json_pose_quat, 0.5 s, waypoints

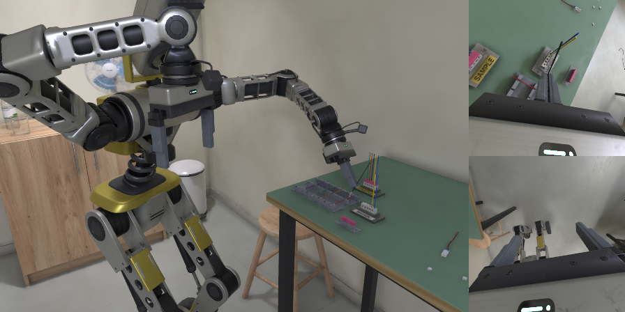R 387 -260 314, 0 0 -100, 0 -100 0, 110. L 533 259 80, 55 -23 -80, -6 -97 24, 1. Base. Camera 820 -722 534, -54 76 -35, 82 57 -3
{"right": {"position": [0.387, -0.260, 0.314], "rotation": [0.000, -1.000, 0.001, 0.000], "gripper": 0.110}, "left": {"position": [0.533, 0.259, 0.080], "rotation": [0.124, 0.950, 0.003, 0.287], "gripper": 0.001}, "base": [0.000, 0.000, 0.000]}

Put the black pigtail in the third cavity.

{"right": {"position": [0.387, -0.259, 0.314]}, "left": {"position": [0.566, 0.253, 0.085], "rotation": [0.102, 0.898, -0.133, 0.408], "gripper": 0.000}}
